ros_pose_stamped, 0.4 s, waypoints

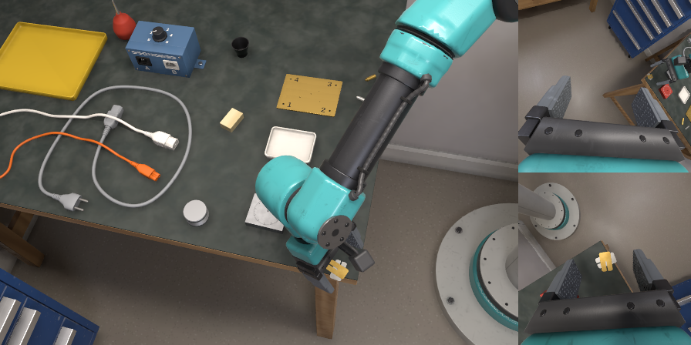R 654 64 40, -28 32 -90, 76 65 0, 80. L 407 326 223, 78 7 -62, 26 -94 22, 94. Camera 757 329 857, -2 -49 -87, -97 22 -11
right_pose: {position: {x: 0.6543, y: 0.0638, z: 0.0396}, orientation: {x: -0.406, y: -0.887, z: -0.091, w: 0.199}}
right_gripper: {position: 0.0800}
left_pose: {position: {x: 0.4073, y: 0.3263, z: 0.2233}, orientation: {x: 0.885, y: 0.170, z: 0.432, w: 0.041}}
left_gripper: {position: 0.0940}

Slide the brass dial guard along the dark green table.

right_pose: {position: {x: 0.6537, y: 0.0639, z: 0.0271}, orientation: {x: -0.409, y: -0.886, z: -0.092, w: 0.198}}
right_gripper: {position: 0.0265}
left_pose: {position: {x: 0.4072, y: 0.3263, z: 0.2233}, orientation: {x: 0.885, y: 0.170, z: 0.432, w: 0.041}}
